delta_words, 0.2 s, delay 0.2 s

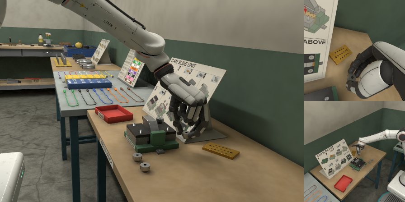R 126 309 792, -1 100 1, 94 1 -35, 18, tips 23 46 176, 34 85 178, 9 86 178, -14 61 79, -31 60 72. Base. Camera 389, 1 26 97, 100 -4 0

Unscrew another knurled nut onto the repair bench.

R right 21 down 18 near 25 cw 17 close 15t502518495i499492498m499490496r500500500l501500500 B500500500
